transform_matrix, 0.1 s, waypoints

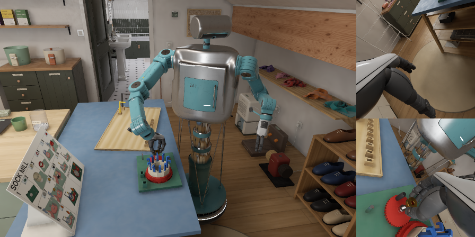R 454 -131 81, 0 2 -100, -91 43 1, 21, tips 15 26 124, 24 63 125, 6 63 125. L 192 365 90, -14 -3 -99, -99 -5 14, 96, tips 15 12 123, 21 -106 124, 4 -106 125. Base. Camera 1375 311 794, -84 -30 -45, -34 94 1
right matrix: -0.425 -0.905 0.003 0.454 -0.905 0.425 0.023 -0.131 -0.022 0.007 -1.000 0.081; gripper: 0.021; thumb: 0.015 0.026 0.124; index: 0.024 0.063 0.125; middle: 0.006 0.063 0.125
left matrix: 0.050 -0.988 -0.143 0.192 -0.998 -0.046 -0.033 0.365 0.026 0.144 -0.989 0.090; gripper: 0.096; thumb: 0.015 0.012 0.123; index: 0.021 -0.106 0.124; middle: 0.004 -0.106 0.125
base: 0.000 0.000 0.000

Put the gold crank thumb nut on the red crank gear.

right matrix: -0.426 -0.905 0.010 0.454 -0.905 0.426 0.014 -0.133 -0.017 -0.004 -1.000 0.080; gripper: 0.007; thumb: 0.016 0.037 0.122; index: 0.023 0.058 0.124; middle: 0.006 0.057 0.123
left matrix: 0.050 -0.988 -0.143 0.191 -0.998 -0.046 -0.033 0.365 0.026 0.144 -0.989 0.090
base: 0.000 0.000 0.001
